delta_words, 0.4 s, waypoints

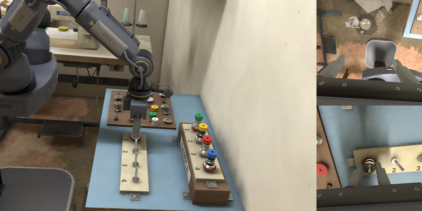R -10 554 890, 0 100 0, 6 0 -100, 29. L -201 327 1464, 0 100 0, 9 0 -100, 110. Base. Camera 1451, 5 46 89, 99 -11 0

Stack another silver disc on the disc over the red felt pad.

R down 7 close 8 L right 0
